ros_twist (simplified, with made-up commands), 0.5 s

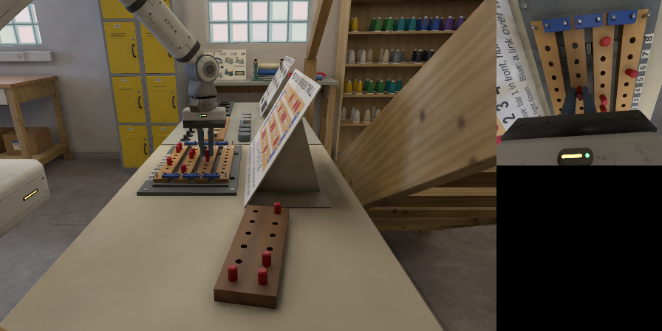R 503 378 58, 1 1 -100, -100 0 -1, 12. Camera 636 -512 348, -2 94 -35, 100 2 -1

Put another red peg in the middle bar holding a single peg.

twist: {linear: {x: -0.001, y: 0.000, z: -0.024}, angular: {x: 0.00, y: 0.00, z: 0.00}}
gripper: {position: 0.000}
